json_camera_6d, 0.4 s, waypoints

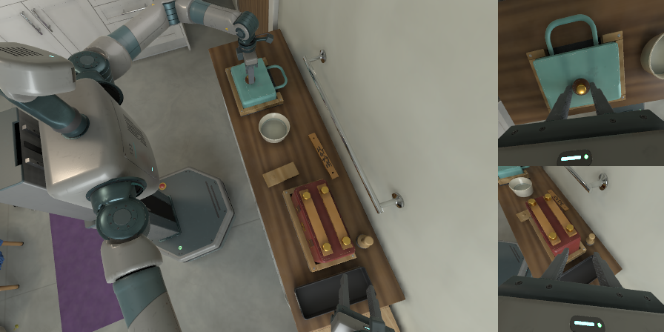R 297 329 699, 30 -30 91, 92 35 -19, 60. L 5 -399 1127, 6 34 94, 23 91 -34, 45. Base. Camera 1015, -6 -34 -94
{"right": {"position": [0.297, 0.329, 0.699], "rotation": [0.259, -0.887, -0.381, 0.918, 0.349, -0.188], "gripper": 0.060}, "left": {"position": [0.005, -0.399, 1.127], "rotation": [0.971, -0.237, 0.027, 0.232, 0.910, -0.342], "gripper": 0.045}, "base": [0.000, 0.000, 0.000]}

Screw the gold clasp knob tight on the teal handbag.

{"right": {"position": [0.297, 0.328, 0.699], "rotation": [0.259, -0.888, -0.381, 0.918, 0.349, -0.189], "gripper": 0.060}, "left": {"position": [0.005, -0.399, 1.127], "rotation": [0.294, -0.904, 0.312, 0.954, 0.257, -0.153], "gripper": 0.045}, "base": [0.000, 0.000, 0.000]}
